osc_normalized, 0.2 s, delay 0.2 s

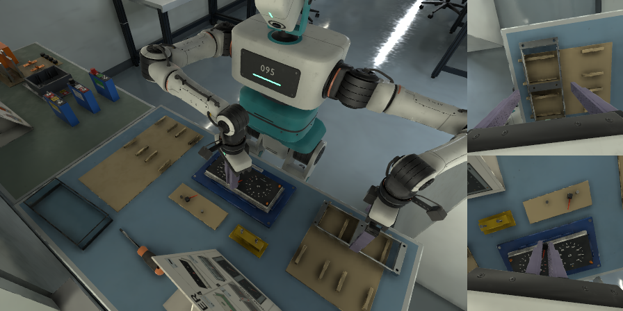R 392 56 79, 1 0 -100, -40 -91 0, 14. L 280 438 68, 0 0 -100, 100 3 0, 128. Base. Camera 755 340 748, -52 -40 -76, -61 79 1

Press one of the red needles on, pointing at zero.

[-0.141, 0.117, -0.018, 0.003, -0.002, -0.176, 1.00, 0.000, 0.000, 0.000, 0.000, 0.000, 0.000, -0.99, 0.000, 0.000, 0.000]
